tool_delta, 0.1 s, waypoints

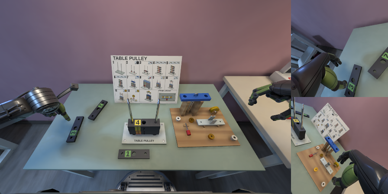R 398 299 211, -1 100 0, -41 -1 91, 52, tips 15 13 124, 24 80 125, 7 81 125, -10 40 66, -21 39 60. L -401 458 287, -2 100 -2, 81 0 -59, 56, tips 15 -12 125, 24 -82 125, 6 -83 125, -10 -40 66, -21 -39 60. Base. Head 0 49. Camera 583, 0 75 66, 100 0 0

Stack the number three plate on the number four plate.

R500500500499500501501t500499500i500500500m500501500r500500499l500500500 L499514582499499456499t500500500i500500499m500500501l500500500 B500500500 E501499
